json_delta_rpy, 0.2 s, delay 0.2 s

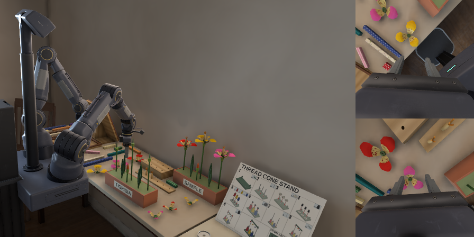R 535 40 100, 0 -1 -100, -60 -80 1, 56. L 303 118 182, 6 -8 -99, -78 -62 0, 56. Base. Camera -552 -1445 925, 68 67 -30, 72 -69 8

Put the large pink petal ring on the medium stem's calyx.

{"right": {"position": {"x": 1.7, "y": 2.6, "z": -5.4}, "rotation": {"roll": 0.2, "pitch": 0.1, "yaw": -0.3}}}
